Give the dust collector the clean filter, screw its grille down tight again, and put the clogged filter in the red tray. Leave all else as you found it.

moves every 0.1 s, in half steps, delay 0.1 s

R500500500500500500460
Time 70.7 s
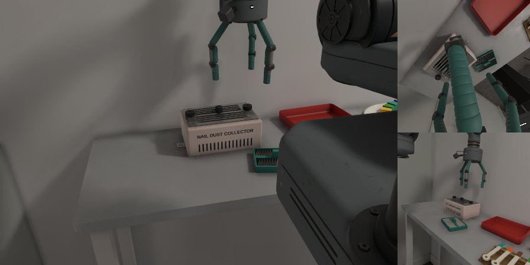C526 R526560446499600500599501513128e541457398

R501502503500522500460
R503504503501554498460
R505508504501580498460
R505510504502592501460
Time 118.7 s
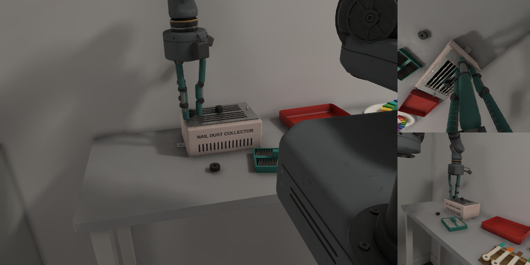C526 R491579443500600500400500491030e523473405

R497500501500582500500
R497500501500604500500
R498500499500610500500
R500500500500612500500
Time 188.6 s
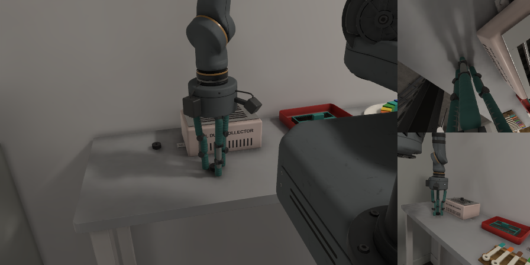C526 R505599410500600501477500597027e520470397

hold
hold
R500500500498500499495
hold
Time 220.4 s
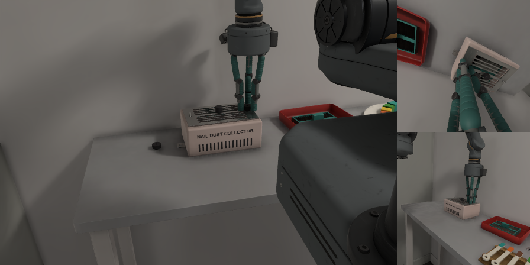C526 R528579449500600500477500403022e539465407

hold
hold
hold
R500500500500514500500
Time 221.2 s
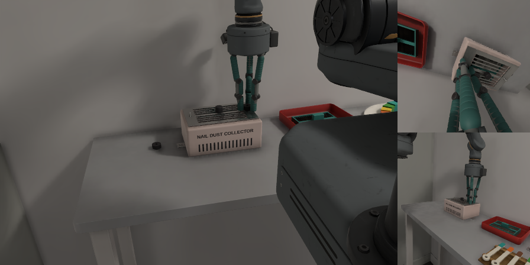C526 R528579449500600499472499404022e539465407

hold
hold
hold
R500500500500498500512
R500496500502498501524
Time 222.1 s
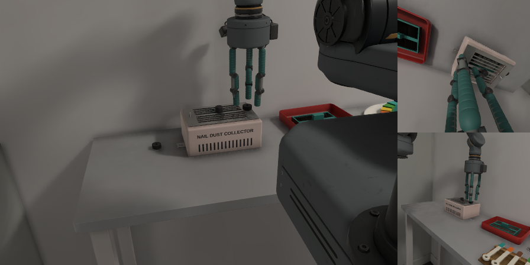C526 R528573449500600501477501403046e540463405

R455462495498450499500
R441470492498430499500
R429482489498416499500
R425490489500410500500
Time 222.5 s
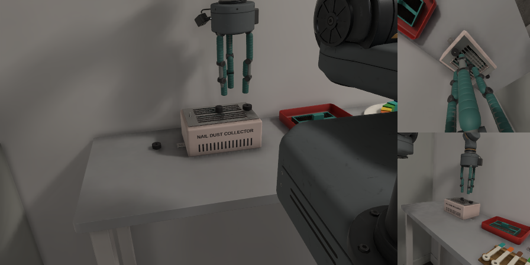C526 R517566447500600500520500402046e536460401

R425498489500408500500
R425502489499408502500
R426506490499408502500
R426512490498408499500
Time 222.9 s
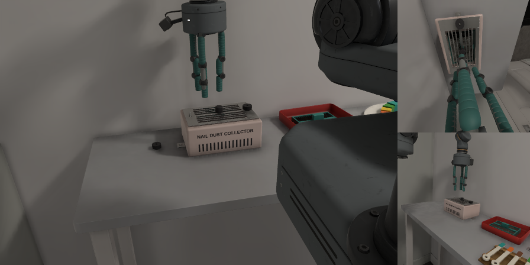C526 R501565445500600500578500437046e528463400

R426516490500406500500
R425518489499406502500
R429522489499408502500
R431528490500408500500
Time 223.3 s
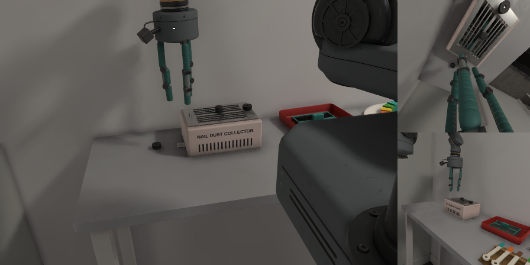C526 R485569442500600500600500502046e519468401

R433534490500408500500
R436538492499408502500
R453544494499416502500
R469550496499424502500
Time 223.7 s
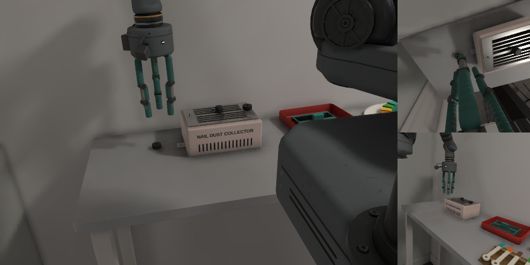C526 R471576440500600499576500566046e509478402

R483560500502432501500
R494566500502442501500
R500558500499462502500
R502542501499482502500
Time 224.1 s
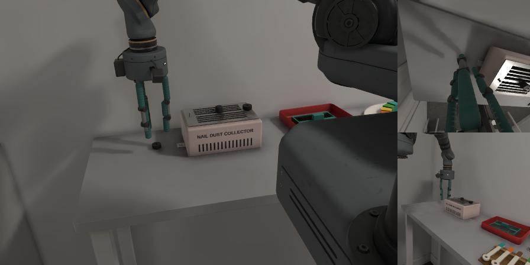C526 R468590439501600500537500593046e505487403

R500522500
R498508499
hold
hold
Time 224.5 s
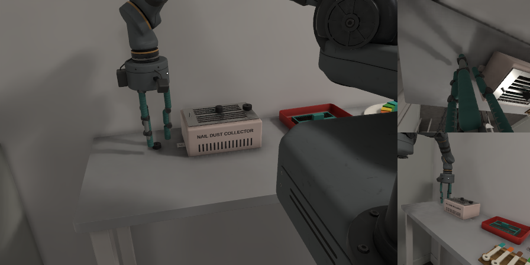C526 R468594439500600500533500594046e504490404

hold
R500514500500500500490
R498526499
R498528499
R498520499
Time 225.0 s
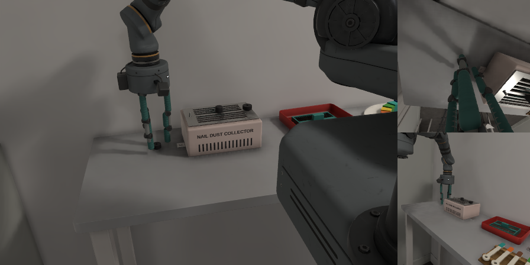C526 R468597439500600500533500594041e504492405

R501510498
R500502500
hold
R500500500500500500483
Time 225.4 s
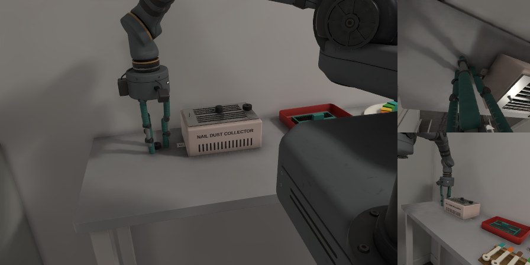C526 R467599439500600500533500594036e503494405

hold
hold
hold
hold
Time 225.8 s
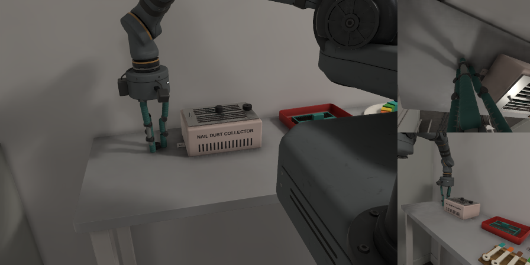C526 R467599439500600500533500594023e503494405

hold
hold
R500500500500500500495
hold
hold
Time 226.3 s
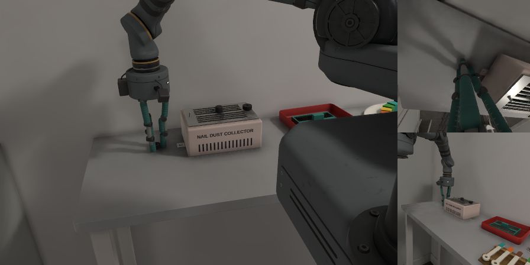C526 R467599439500600500533500594023e503494405

hold
hold
R502474501500490500500
R502446501500476500500
R506432500500446500500
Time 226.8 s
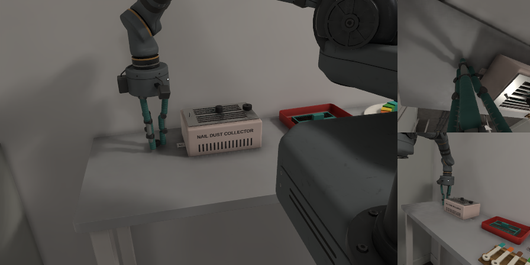C526 R467596440500600500528500596022e504492405

R510432502501418498500
R514434501499404497500
R521436502499402497500
R529440503498402499500
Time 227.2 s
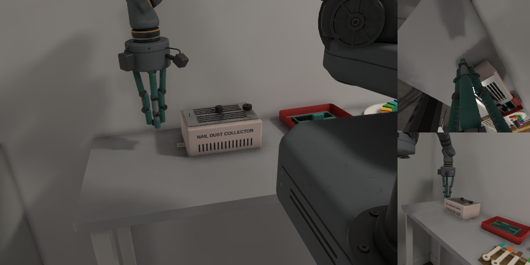C526 R470581440500600500468500595022e508483403

R539446505499400497500
R549458507499400497500
R555470507499400497500
R561492509498402499500
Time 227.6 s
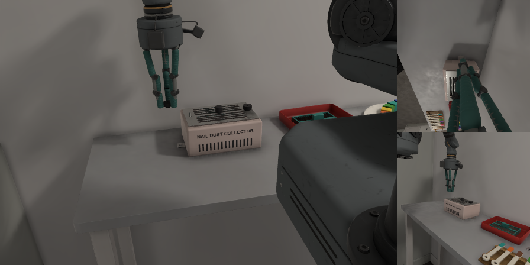C526 R479570441500600501412500548022e516475402

R563510510498408499500
R547526506498438499500
R525532503500470500500
R508524501501488498500
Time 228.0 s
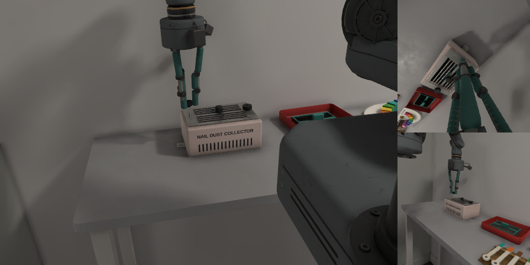C526 R490573443500600500400500494022e525472404

hold
hold
hold
R500500500
R500502500
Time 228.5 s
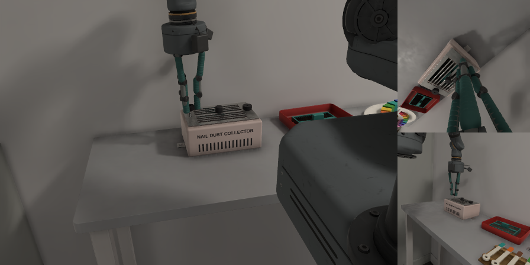C526 R491575443501600500400501491022e525473404

R500504500
R500506500
R500508500
R500510500
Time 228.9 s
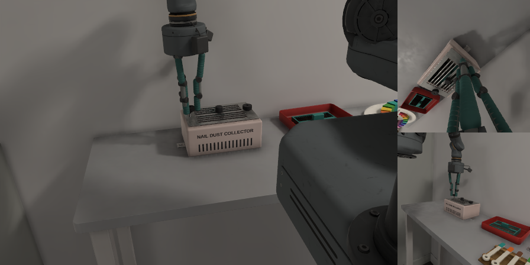C526 R491576443501600500400501491022e525473405

R500510500
R500510500
hold
R500502500
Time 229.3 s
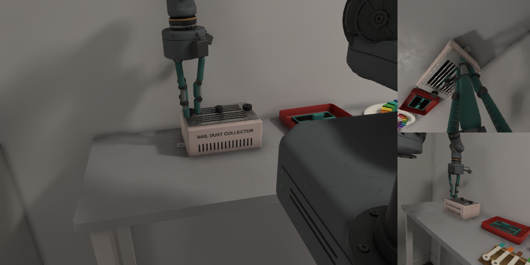C526 R491578443501600500400501491022e524474405

hold
R500500500
hold
R500500500499524502500
R500500500501568503500
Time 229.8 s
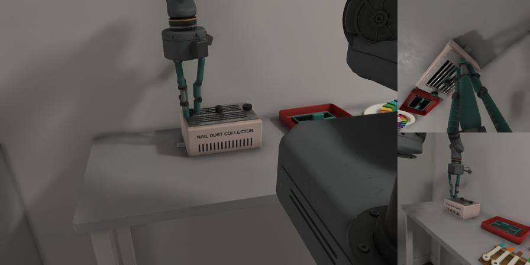C526 R491578443500600500400500493022e524474405

R500500500502600501500
R500500500500610500500
R500500500500612500500
R500500500502612501500
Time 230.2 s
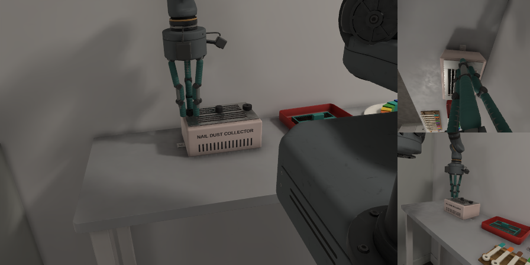C526 R491578443500600500421500561022e524474405

R500500500502612501500
R500500500500610500500
R500500500500610500500
R500500500502612501500
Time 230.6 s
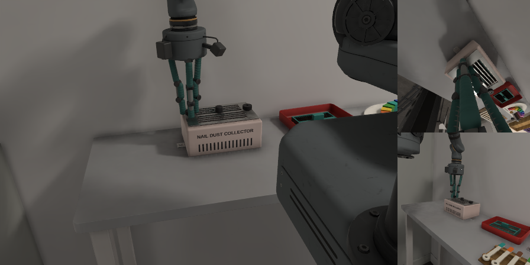C526 R491578443500600500493500600022e522473405

R500500500502612501500
R500500500502610501500
R500500500502610501500
R500500500502612501500
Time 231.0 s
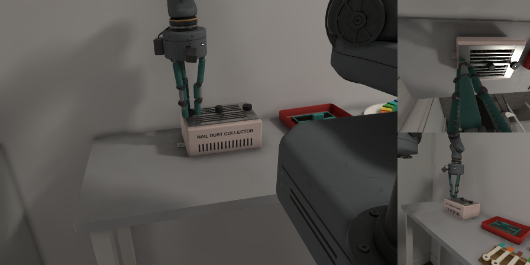C526 R491578443500600500569500572022e521472405

R500500500502612501500
R500500500502610501500
R500500500502610501500
R499500502502612501500
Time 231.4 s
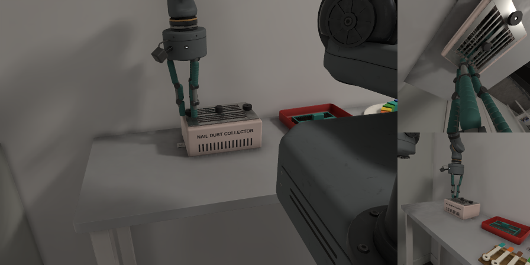C526 R491578443500600499600500498022e520472404

R500500500502612501500
R500500500502612501500
R500500500503612499500
R502500501503612499500
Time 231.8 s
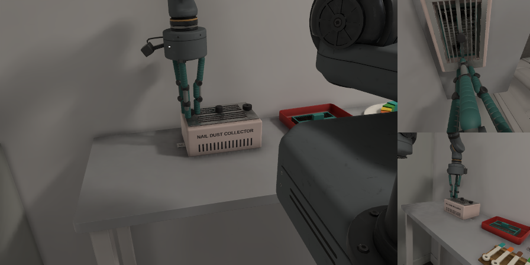C526 R491578443500600499565500424022e519471404

R502500501503610499500
R502500501503610499500
R502500501500612500500
R502500501500612500500
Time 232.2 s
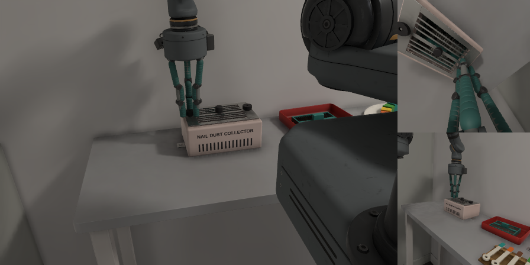C526 R491578443500600500487500401022e517471402

R502500501501586498510
R502500501501542498508
hold
R500500500
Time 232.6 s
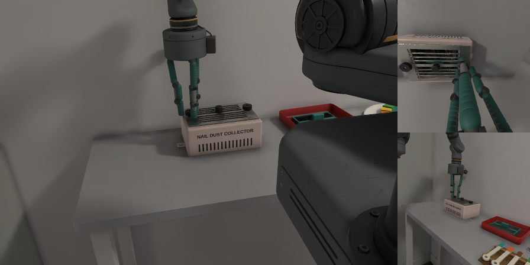C526 R491578443500600500441500419031e516471402

R498500499500474500500
R498500499500430500500
R500500500500400500500
R500500500500390500500
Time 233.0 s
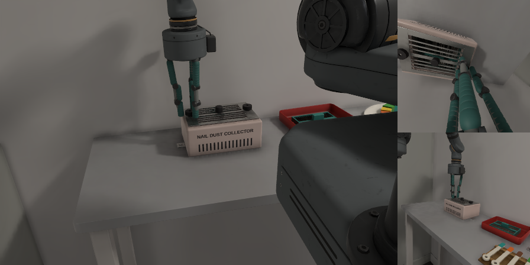C526 R491579443500600500471500404031e516471402

R500500500498388499500
R500500500498388499500
R500500500498390499500
R500500500500390500500
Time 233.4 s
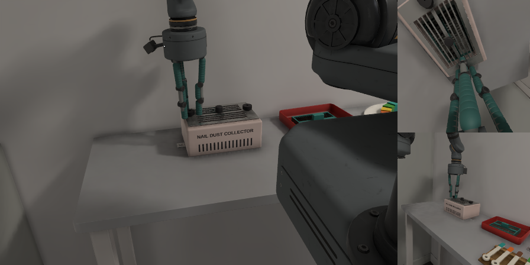C526 R491579443500600500552500415031e518471403

R500500500499388502500
R500500500498388499500
R502500501498390499500
R500500500500390500500
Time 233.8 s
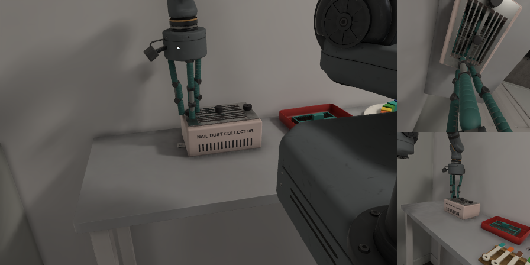C526 R491578443500600500598500481031e519471404

R500500500500388500500
R500498500498388499500
R500500500498390499500
R500500500498390499500
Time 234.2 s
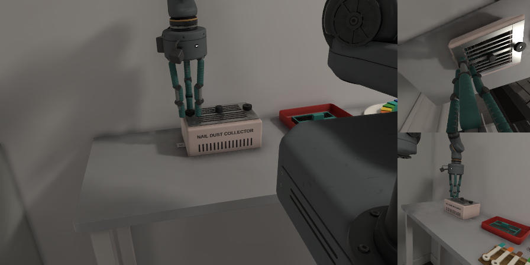C526 R491578443500600500580500560031e521472404

R500500500500388500500
R500500500500388500500
R500500500498390499500
R500500500498390499500
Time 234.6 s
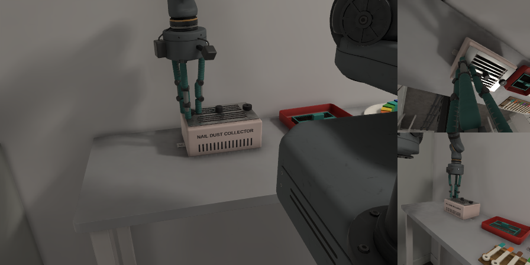C526 R491578443500600500509500600031e522472404

R500500500500388500500
R500500500500388500500
R500500500500388500500
R500500500501390498500
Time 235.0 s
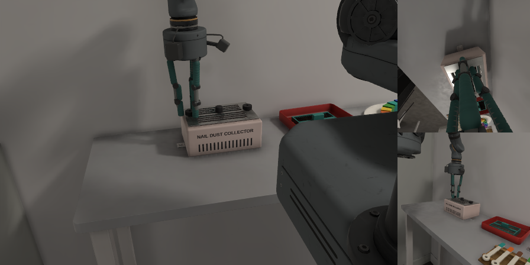C526 R491578443500600500432500573031e523473405

R500500500501390498500
R500500500498388499500
R500500500498414499500
R500500500500458500500
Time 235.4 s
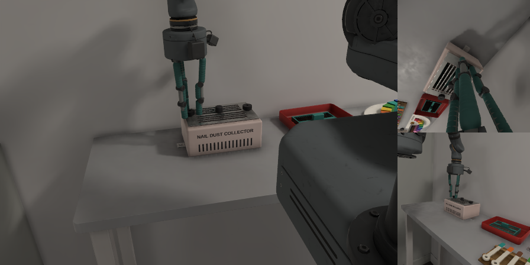C526 R491578443500600500400500501031e524474405

hold
hold
R499500502500502500489
hold
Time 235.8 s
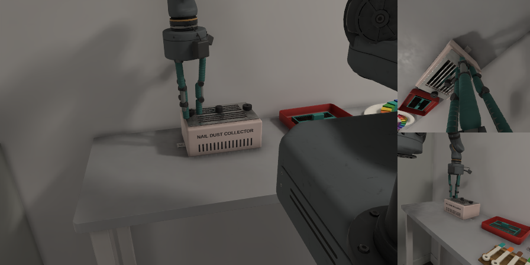C526 R491578443500600500400500491031e524474405

R500500500500500500500
hold
hold
hold
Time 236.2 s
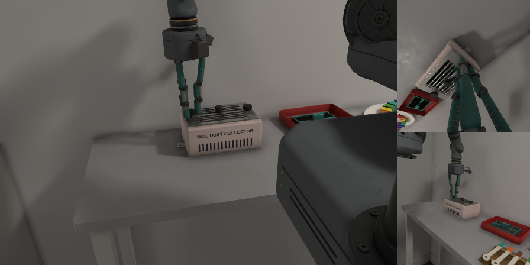C526 R491578443500600500400500491023e524474405

R500500500500500500496
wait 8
R500500500500546500500
R500500500500594500500
R500500500500610500500
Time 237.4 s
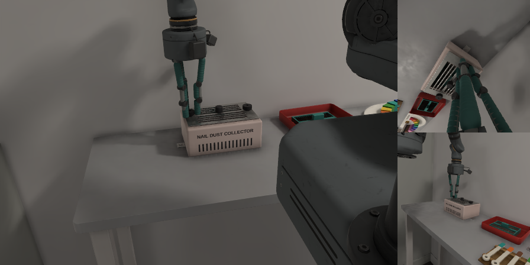C526 R491578443500600500401500514023e524474405

R500500500502610501500
R500500500502612501500
R500500500502612501500
R500500500502610501500
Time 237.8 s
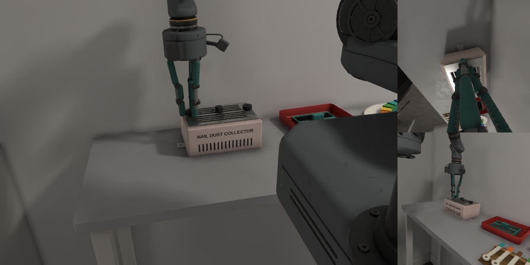C526 R491578443500600500444500583023e523473405

R500500500502610501500
R500500500502612501500
R500500500502612501500
R500500500502612501500
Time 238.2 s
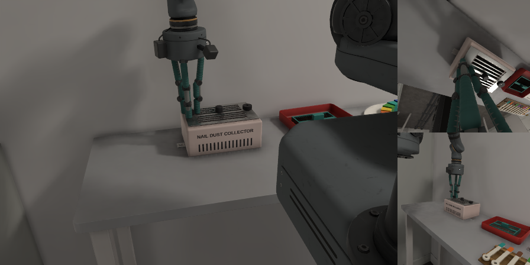C526 R491578443500600500524500597023e522472405

R500500500502612501500
R500500500502610501500
R500500500501610503500
R500500500502612501500
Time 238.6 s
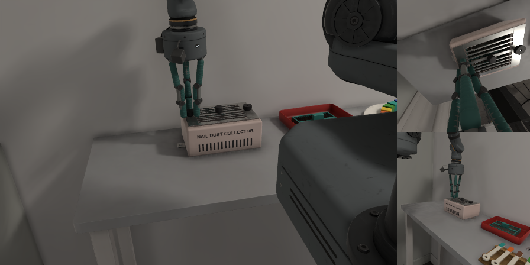C526 R491578443500600500588500548023e521472404

R500500500502612501500
R499500502502612501500
R502500501502610501500
R502500501502610501500
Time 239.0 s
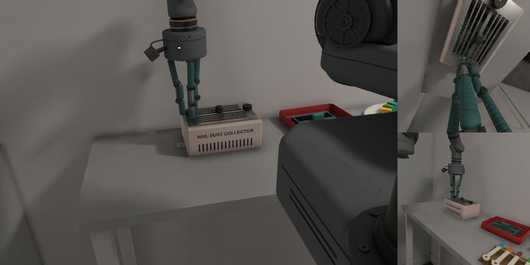C526 R491579443500600500594500466023e519471404

R502500501502612501500
R502500501502612501500
R502500501502610501500
R502500501500610500500
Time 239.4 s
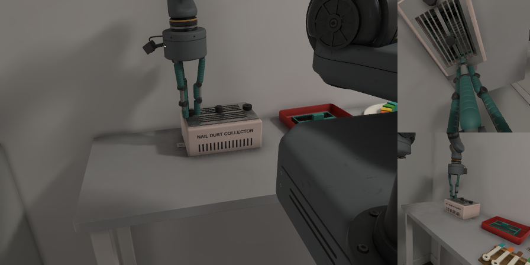C526 R491579443500600500538500408023e518471403

R502500501500612500500
R502500501500612500500
R502500501500604500510
R503500499500566500508
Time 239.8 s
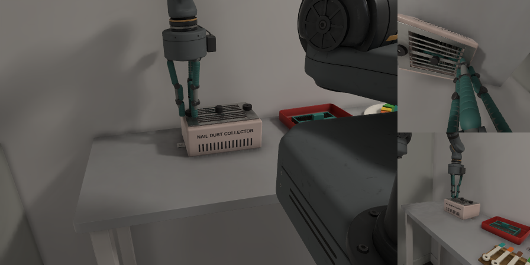C526 R491579443500600500458500409023e516471402

hold
hold
R497500501500492500500
R497500501500454500500
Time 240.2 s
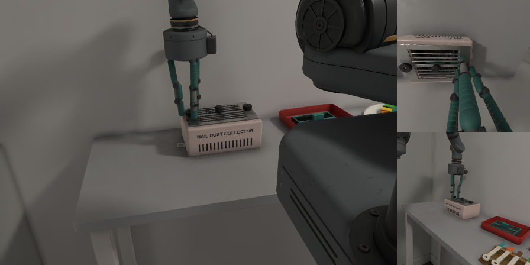C526 R491579443500600500442500419031e516471402

R500500500500412500500
R500500500500392500500
R500500500500388500500
R500500500500388500500
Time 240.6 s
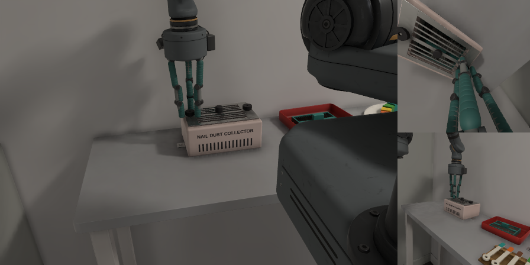C526 R491579443500600500502500400031e517471402

R500500500500388500500
R500500500500388500500
R500500500498390499500
R500500500498390499500
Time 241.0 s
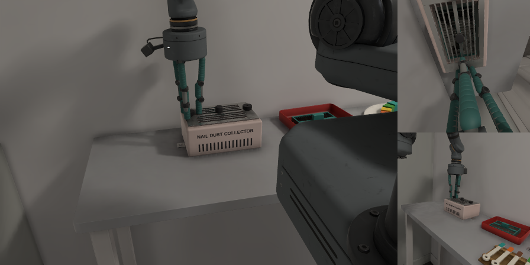C526 R491579443500600500576500435031e518471403

R500500500500388500500
R500500500500388500500
R500500500498390499500
R500500500498390499500
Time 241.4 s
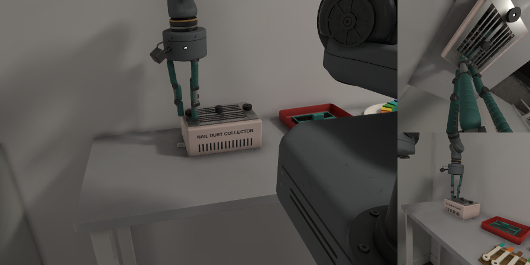C526 R491579443500600500599500513031e520471404

R500500500500388500500
R500500500500388500500
R500500500498390499500
R499500502498390499500
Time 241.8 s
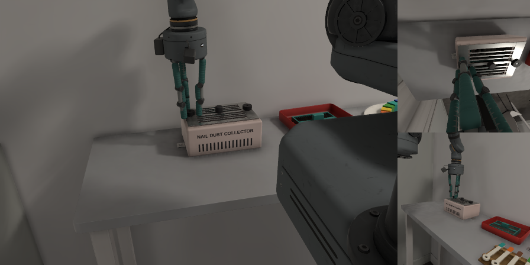C526 R491579442500600500557500582031e521472404

R500500500498388499500
R500500500500388500500
R500500500500390500500
R500500500500390500500
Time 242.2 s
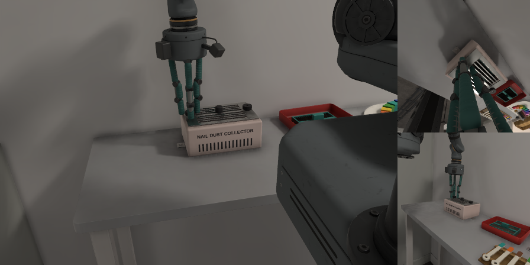C526 R491578443500600500478500597031e523473405

R500500500500388500500
R502500501498388499500
R500500500499388497500
R500500500501390498500
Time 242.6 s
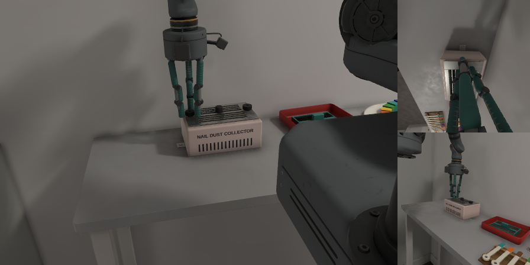C526 R491578443500600500413500549031e524474405

R498500499500398500500
R500500500500436500500
R500500500500476500500
hold
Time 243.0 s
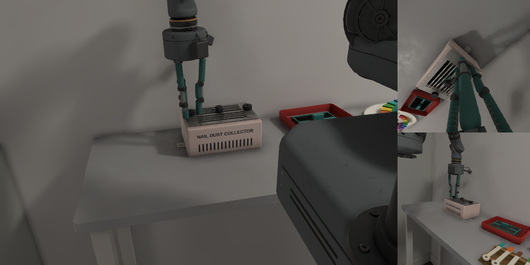C526 R491578443500600500400500491031e524474405

R500500500500500500489
hold
hold
hold
